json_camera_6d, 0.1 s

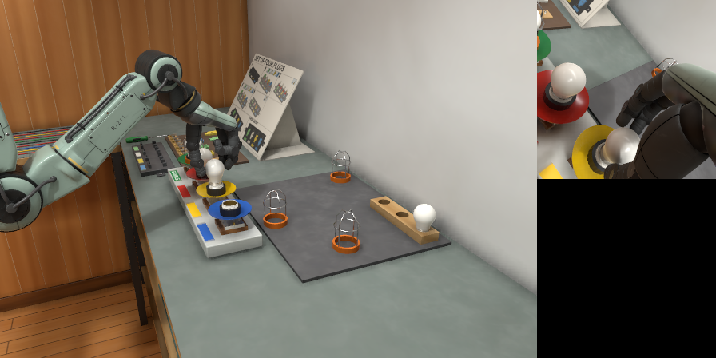R -126 -32 1044, 2 92 39, 72 -29 63, 47, tips 19 23 149, 31 89 150, 8 90 150, -13 48 79. Base. Camera 512, -3 -92 -39
{"arm": {"position": [-0.126, -0.032, 1.044], "rotation": [-0.696, -0.265, 0.667, 0.717, -0.289, 0.634], "gripper": 0.047, "thumb": [0.019, 0.023, 0.149], "index": [0.031, 0.089, 0.150], "middle": [0.008, 0.090, 0.150], "ring": [-0.013, 0.048, 0.079]}, "base": [0.000, 0.000, 0.000]}

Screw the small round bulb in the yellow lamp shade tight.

{"arm": {"position": [-0.125, -0.032, 1.043], "rotation": [-0.888, -0.164, 0.429, 0.459, -0.364, 0.810], "gripper": 0.047, "thumb": [0.019, 0.023, 0.149], "index": [0.031, 0.089, 0.150], "middle": [0.008, 0.090, 0.150], "ring": [-0.013, 0.048, 0.080]}, "base": [0.000, 0.000, 0.000]}
